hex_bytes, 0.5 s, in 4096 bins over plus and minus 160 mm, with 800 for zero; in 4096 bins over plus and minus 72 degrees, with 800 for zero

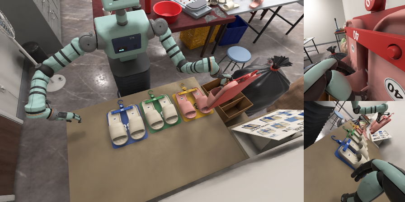R -458 788 323, 2 100 -1, 100 -2 8, 40, tips 12 13 104, 17 66 105, 3 66 106. L 437 678 476, 27 80 -53, -89 0 -45, 42, tips 13 -14 104, 17 -68 105, 3 -70 105. Base. Camera 1715, 0 86 50, 100 0 0

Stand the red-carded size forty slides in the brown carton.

800800800800800800824800800800800800800800800800800800800800800800A8E80080080080080080080080080081C904800
